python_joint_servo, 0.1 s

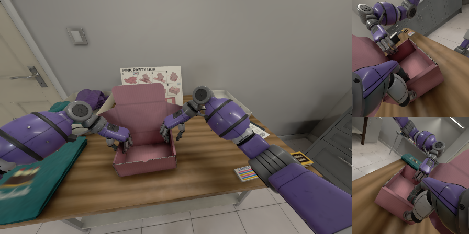R joints 84 22 -37 81 81 -89 -51, 549 -45 87, 0 8 -100, -2 100 8, 29, tips 15 25 124, 21 70 126, 4 69 125, -12 70 121. L joints 93 45 -62 82 100 -76 -60, 543 170 49, 1 3 -100, -3 100 3, 3, tips 16 -31 122, 20 -49 124, 5 -49 123, -12 -50 120. Torso joints 368. Base. Camera 190 -12 463, 80 -11 -59, -13 -99 0
right.servo_j([1.471, 0.384, -0.650, 1.414, 1.418, -1.559, -0.891])
right.gripper.move(0.029)
right.move_thumb(0.015, 0.025, 0.124)
right.move_index(0.021, 0.070, 0.126)
right.move_middle(0.004, 0.069, 0.125)
right.move_ring(-0.012, 0.070, 0.121)
left.servo_j([1.629, 0.788, -1.078, 1.437, 1.739, -1.318, -1.041])
left.gripper.move(0.003)
left.move_thumb(0.016, -0.031, 0.122)
left.move_index(0.020, -0.049, 0.124)
left.move_middle(0.005, -0.049, 0.123)
left.move_ring(-0.012, -0.050, 0.120)
torso.move(0.368)
base.move(0.000, 0.000, 0.000)

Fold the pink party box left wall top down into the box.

right.servo_j([1.463, 0.403, -0.599, 1.502, 1.440, -1.545, -0.783])
right.gripper.move(0.030)
right.move_middle(0.004, 0.070, 0.125)
right.move_ring(-0.013, 0.069, 0.121)
left.servo_j([1.616, 0.787, -1.083, 1.422, 1.736, -1.312, -1.053])
left.gripper.move(0.000)
left.move_thumb(0.020, -0.064, 0.106)
left.move_index(0.019, -0.026, 0.111)
left.move_middle(0.005, -0.041, 0.119)
left.move_ring(-0.011, -0.047, 0.119)
